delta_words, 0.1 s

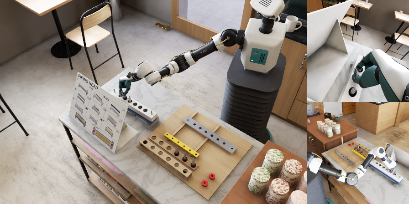R -248 1216 1235, -27 91 -32, -77 0 64, 1, tips 15 35 124, 17 57 126, 7 45 62, -10 43 56, -22 41 51. Base. Camera 2160, -4 73 69, 100 6 0

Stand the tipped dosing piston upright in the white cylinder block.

R right 1 down 1 away 1 tipnear 2 tipleft 1 close 1t502511497i501491497m500500500r500500500l500500500 B500500500
